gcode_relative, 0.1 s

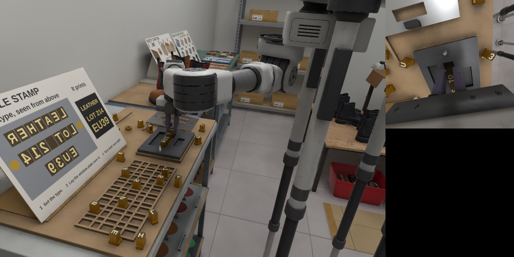R 573 -5 61, 0 0 -100, -100 -1 0, 17. Base. Camera 268 891 502, 22 -88 -42, -96 -27 6

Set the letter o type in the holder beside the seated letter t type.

G91 G1 X1.6 Y0.6 Z-0.4 A0.0 B0.0 C0.0 S0.2
